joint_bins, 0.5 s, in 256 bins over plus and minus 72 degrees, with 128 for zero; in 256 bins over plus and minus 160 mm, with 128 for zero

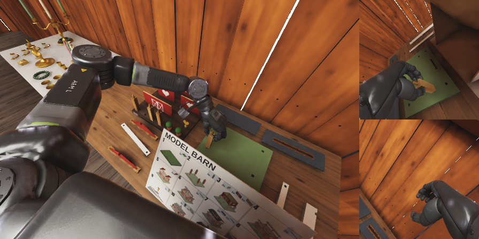R joints 75 93 -36 122 -94 60 -155, 409 -371 1290, 49 9 -86, 85 15 50, 40, tips 15 20 124, 21 74 125, 4 74 125, -12 75 122, -27 77 109. L joints 90 32 -107 99 116 -47 -52, 394 22 933, 1 1 -100, 24 97 1, 17, tips 14 -33 125, 22 -65 124, 3 -65 124, -10 -40 66, -21 -39 59. Torso joints 343. Base. Head 22 51. Camera 67 27 1428, 57 24 -79, 38 -93 -1

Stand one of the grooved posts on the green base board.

128 128 128 128 128 128 128 106 128 128 128 128 128 128 128 128 128 128 128 128 128 128 128 127 128 127 128 126 130 129 6 128 128 128 128 128 128 128 128 128 128 128 128 128 128 128 128 128 128 128 128 128
